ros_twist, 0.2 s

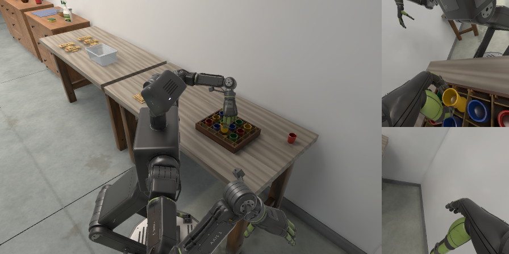R 349 -431 292, 0 0 -100, 100 0 0, 96, tips 15 -12 123, 21 106 124, 4 106 125, -13 107 122, -28 104 102. L 356 329 116, 0 0 -100, 9 100 0, 36, tips 14 -19 124, 24 -72 125, 6 -68 124, -10 -42 59, -21 -41 53. Base. Camera 111 -837 1012, 3 79 -62, 100 -5 0

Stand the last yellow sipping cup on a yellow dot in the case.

right_twist: {linear: {x: 0.000, y: 0.000, z: 0.000}, angular: {x: 0.00, y: 0.00, z: 0.00}}
right_gripper: {position: 0.096}
right_thumb: {thumb_x: 0.000, thumb_y: 0.000, thumb_z: 0.000}
right_index: {index_x: 0.000, index_y: 0.000, index_z: 0.000}
right_middle: {middle_x: 0.000, middle_y: 0.000, middle_z: 0.000}
right_ring: {ring_x: 0.000, ring_y: 0.000, ring_z: 0.000}
right_little: {little_x: 0.000, little_y: 0.000, little_z: 0.000}
left_twist: {linear: {x: 0.022, y: -0.001, z: -0.053}, angular: {x: -0.04, y: 0.01, z: 0.00}}
left_gripper: {position: 0.021}
left_thumb: {thumb_x: 0.000, thumb_y: 0.000, thumb_z: 0.000}
left_index: {index_x: 0.000, index_y: 0.000, index_z: 0.000}
left_middle: {middle_x: 0.000, middle_y: 0.000, middle_z: 0.000}
left_ring: {ring_x: 0.000, ring_y: 0.000, ring_z: 0.000}
left_little: {little_x: 0.000, little_y: 0.000, little_z: 0.000}
cmd_vel: {linear: {x: 0.000, y: 0.000}, angular: {z: 0.00}}
